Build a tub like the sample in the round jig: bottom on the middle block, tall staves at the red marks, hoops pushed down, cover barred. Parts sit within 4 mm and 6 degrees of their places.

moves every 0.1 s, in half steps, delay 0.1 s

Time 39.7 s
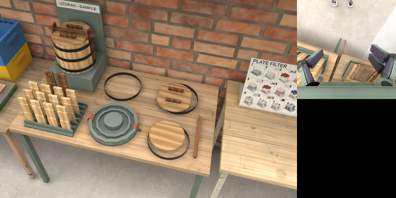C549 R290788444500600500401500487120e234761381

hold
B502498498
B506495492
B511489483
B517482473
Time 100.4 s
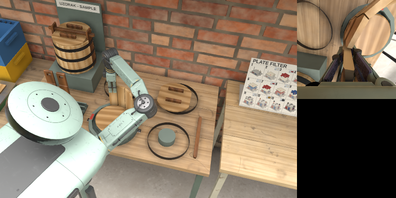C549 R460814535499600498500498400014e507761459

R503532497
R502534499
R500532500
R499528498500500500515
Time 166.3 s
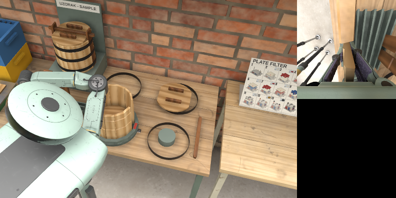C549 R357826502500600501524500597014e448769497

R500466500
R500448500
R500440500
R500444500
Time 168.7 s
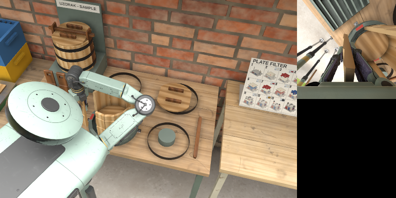C549 R425806491500600501575500566014e508764460

R551506495
R527514498
R510520499
R500516500
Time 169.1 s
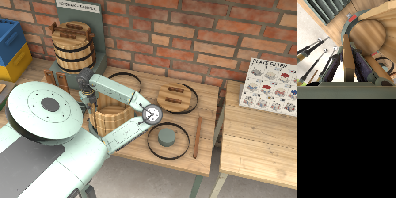C549 R436808490501600501578499562014e515768451

R500506500
R500500500
hold
hold
R505516496502502499500
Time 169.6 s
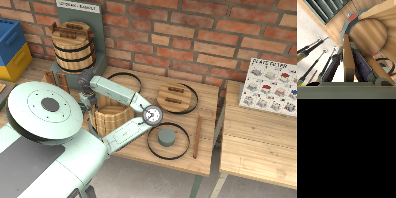C549 R436810490501600501578499562014e515769451

R509532492
R510538494501502502500
R507534496
R503534497
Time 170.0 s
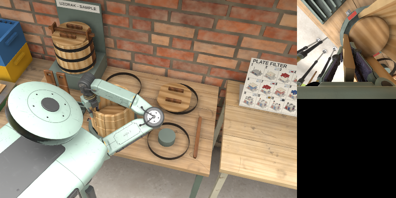C549 R438815489501600502579498561014e517772449

R502534499
R500532500
R500528500500500500515
R500516500
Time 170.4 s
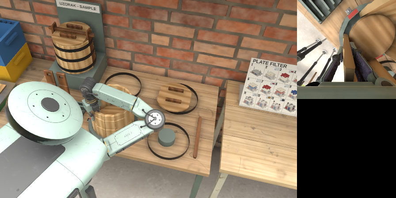C549 R438822489501600502579498561014e518775449

hold
hold
hold
hold
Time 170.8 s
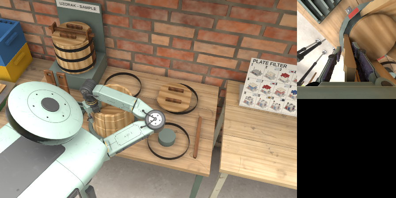C549 R438824489501600502579498561029e518776449

R500492500
R500456500
R500416500
R500386500e484450500
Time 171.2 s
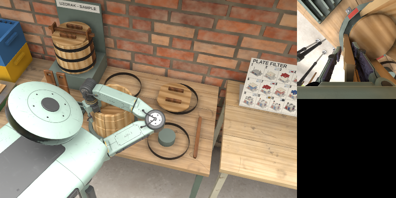C549 R438821489501600502579498561029e518775449

R500384500e481450503
R500396500
R496420501499498498503
R477456504
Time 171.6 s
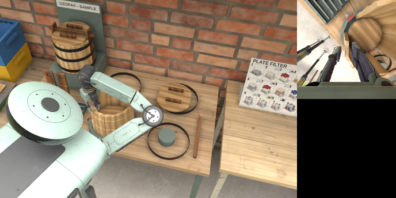C549 R438798489500600502579498561029e515764448

R450486509500494500500
R422504514500488500500
R404506517500482500500
R395506519500478500500
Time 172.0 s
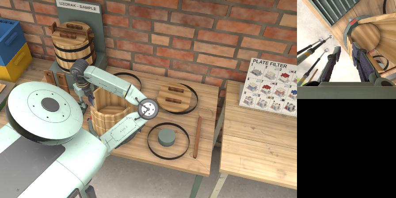C549 R429793490501600502576498565032e508758455

R391508520500476500500
R391508520501478502500
R392506519501480502500e415490567
R392506519500480503500e408512577
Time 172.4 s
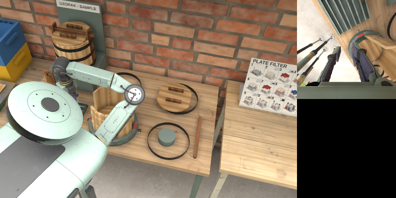C549 R408794494501600502565498576032e492753470

R392508519500480503500e403528578
R391508520500478503500e400522565
R392508519500478500500e398508547
R392506519500478500500
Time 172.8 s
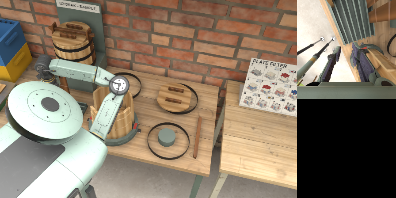C549 R385796498500600501554499584032e472755485

R392506519501478502500
R392506521500478503500
R393508520500480503500
R393508520501480502500
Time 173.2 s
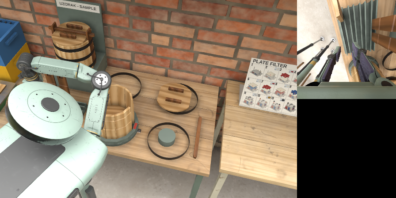C549 R363797502501600500540500592032e450756492

R398508519501480502500
R414506516501482502500
R437506512501486502500
R467502507
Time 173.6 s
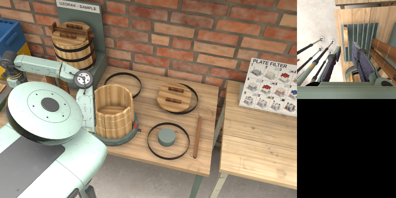C549 R343798506501600500527500596032e430758493

R488502505
hold
hold
hold
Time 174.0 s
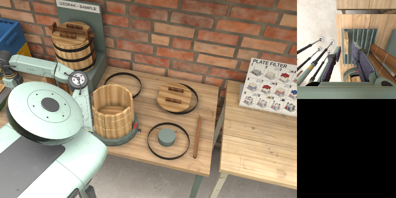C549 R339799507500600500524500597032e425759493

R498520501
R498544501498500501500
R500570503
R501582502
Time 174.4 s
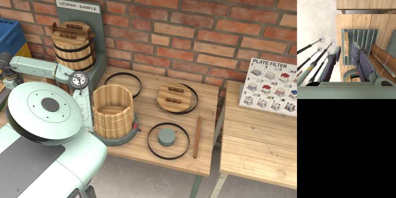C549 R338803507500600500524500597032e426761494

R500590500
R500582500
R500566500
R500542500
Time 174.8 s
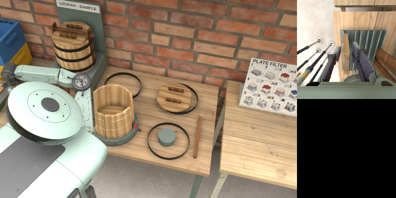C549 R338820507500600500524500597032e428768497

R500520500
R500506500
R500500500
R500500500500500500467
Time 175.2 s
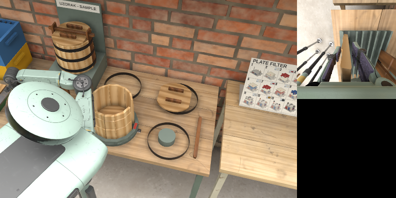C549 R339826507500600500524500597032e428771498

hold
hold
hold
hold
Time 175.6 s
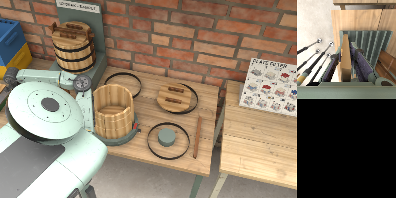C549 R339826507500600500524500597017e428771498

hold
R500496500
R500484500
R500466500
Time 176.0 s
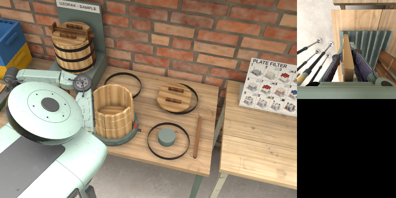C549 R339826507500600500524500597014e428771498

R500448500
R500438500
R500444500
R499458498
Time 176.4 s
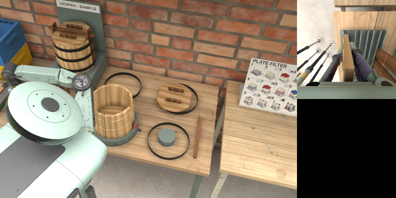C549 R339816507499600500524500597014e428766496

R499478498
R500490500
hold
hold
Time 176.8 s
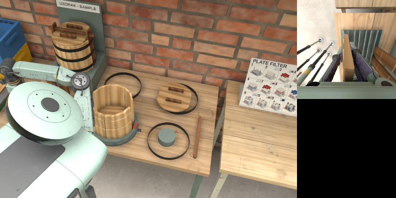C549 R338811507500600500524500597014e427764495

hold
R527498498500510500500
R558496497500522500500
R591494498500534500500e591492501
